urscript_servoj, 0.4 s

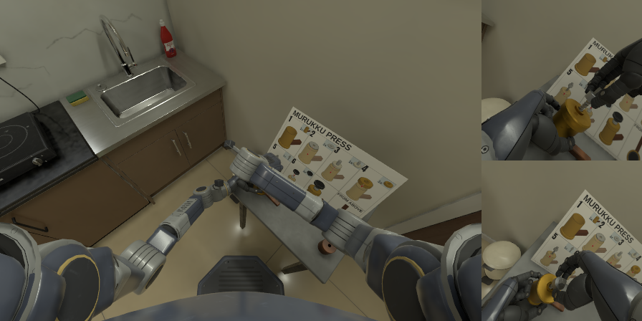R joints 15 28 -69 91 -11 -107 94, 449 -87 136, 0 0 -100, 68 -73 0, 22, tips 15 28 125, 24 65 125, 6 65 125, -10 43 56, -22 42 51. L joints 16 14 -47 44 126 -43 -49, 451 -80 47, -16 -95 -25, -99 17 0, 34, tips 16 -13 125, 15 -80 125, 6 -45 63, -10 -43 56, -22 -42 51. Torso joints 705. Base. Head 0 57. Camera 103 0 763, 54 0 -84, 0 -100 0
servoj([0.2548, 0.4955, -1.1963, 1.5954, -0.1928, -1.8729, 1.6451]) # right
rq_move(196) # right
set_thumb([0.015, 0.028, 0.125]) # right
set_index([0.024, 0.065, 0.125]) # right
set_middle([0.006, 0.065, 0.125]) # right
set_ring([-0.010, 0.043, 0.056]) # right
set_little([-0.022, 0.042, 0.051]) # right
servoj([0.2810, 0.2530, -0.8128, 0.7723, 2.1990, -0.7501, -0.8545]) # left
rq_move(165) # left
set_thumb([0.016, -0.013, 0.125]) # left
set_index([0.015, -0.080, 0.125]) # left
set_middle([0.006, -0.045, 0.063]) # left
set_ring([-0.010, -0.043, 0.056]) # left
set_little([-0.022, -0.042, 0.051]) # left
set_torso([0.705])
set_base([0.000, 0.000, 0.0000])
set_head([0.0011, 0.9995])

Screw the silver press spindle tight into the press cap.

servoj([0.4937, 0.4460, -1.3751, 1.7128, -0.1993, -1.6783, 1.3575]) # right
rq_move(160) # right
set_thumb([0.015, 0.021, 0.124]) # right
set_index([0.024, 0.072, 0.125]) # right
set_middle([0.006, 0.072, 0.125]) # right
set_ring([-0.010, 0.041, 0.060]) # right
set_little([-0.021, 0.040, 0.056]) # right
servoj([0.2829, 0.2540, -0.8132, 0.7717, 2.1973, -0.7502, -0.8510]) # left
rq_move(205) # left
set_thumb([0.018, -0.039, 0.120]) # left
set_index([0.018, -0.055, 0.120]) # left
set_middle([0.006, -0.045, 0.062]) # left
set_little([-0.021, -0.041, 0.051]) # left
set_base([0.000, 0.000, -0.0001])
